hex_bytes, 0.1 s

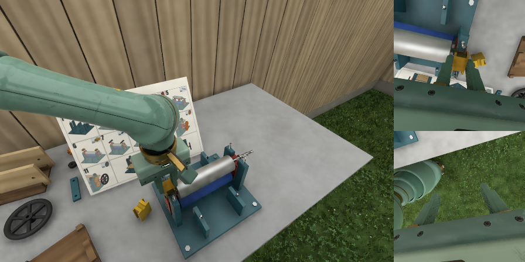R 396 263 207, -1 100 1, 88 0 48, 76. L -72 398 234, 1 100 -1, -86 0 -50, 25. Base. Head -6 43. Camera 567, 0 68 73, 100 0 0

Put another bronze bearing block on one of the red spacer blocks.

8008008008008008004FE7FF7FE81F800800800D58800800800800800
